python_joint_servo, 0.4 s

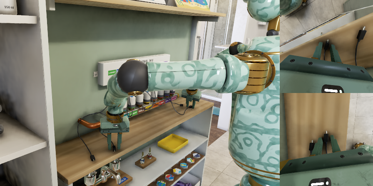R joints 103 39 -130 91 -134 77 -62, 540 -346 17, 17 -39 -90, -97 -24 -8, 27. L joints 99 53 -119 91 -110 68 -17, 506 337 18, 3 -2 -100, 60 80 0, 27. Torso joints 288. Base. Camera -117 923 515, 62 -73 -30, -75 -66 5
right.servo_j([1.792, 0.676, -2.277, 1.585, -2.342, 1.352, -1.075])
right.gripper.move(0.027)
left.servo_j([1.724, 0.922, -2.084, 1.592, -1.920, 1.189, -0.290])
left.gripper.move(0.027)
torso.move(0.288)
base.move(0.000, 0.000, 0.000)

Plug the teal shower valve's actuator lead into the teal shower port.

right.servo_j([1.791, 0.676, -2.277, 1.585, -2.343, 1.351, -1.074])
right.gripper.move(0.000)
left.servo_j([1.725, 0.924, -2.084, 1.595, -1.921, 1.190, -0.290])
left.gripper.move(0.016)
